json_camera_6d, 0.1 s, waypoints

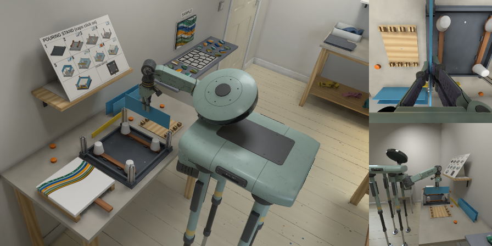R -204 -83 1747, -11 78 62, -54 48 -70, 3. Base. Camera 2085, 11 -78 -62
{"arm": {"position": [-0.204, -0.083, 1.747], "rotation": [0.836, 0.409, -0.366, -0.538, 0.476, -0.696], "gripper": 0.003}, "base": [0.000, 0.000, 0.000]}

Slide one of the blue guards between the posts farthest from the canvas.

{"arm": {"position": [-0.203, -0.082, 1.747], "rotation": [0.832, 0.413, -0.371, -0.543, 0.471, -0.695], "gripper": 0.000}, "base": [0.000, 0.001, 0.000]}
